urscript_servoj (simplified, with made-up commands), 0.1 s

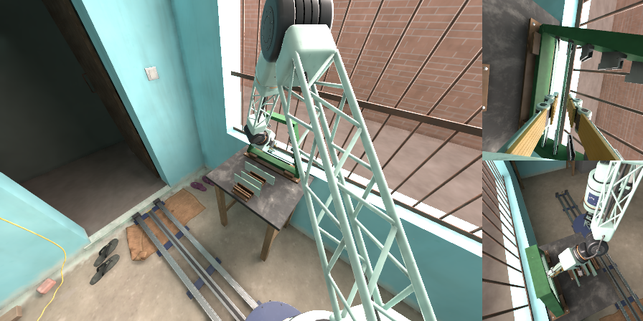R joints -21 50 105 -102 35 55, 952 151 176, 61 -36 -70, 61 -35 71, 24. Torso joints 153. Base. Camera 63 224 848, 73 12 -68, 17 -99 0
servoj([-0.3653, 0.8750, 1.8378, -1.7727, 0.6031, 0.9608])
rq_move(220)
set_torso([0.153])
set_base([0.000, 0.000, 0.0000])

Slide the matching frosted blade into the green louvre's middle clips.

servoj([-0.3786, 0.8419, 1.8630, -1.7307, 0.5913, 0.9323])
set_base([0.000, 0.000, -0.0001])
